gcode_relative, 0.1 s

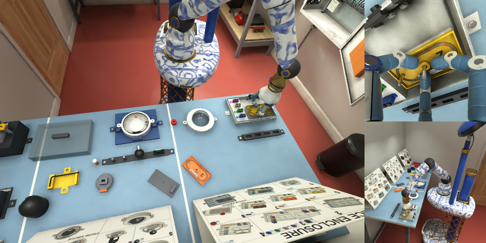R 320 389 872, -2 -1 -100, 76 65 -2, 19, tips 0 -19 132, 15 9 132, -14 8 132. Base. Camera 846 -11 1542, -55 4 -84, -1 100 6

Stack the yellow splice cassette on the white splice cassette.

G91 G1 X0.3 Y-0.2 Z4.0 A0.0 B0.0 C0.0 S21.4
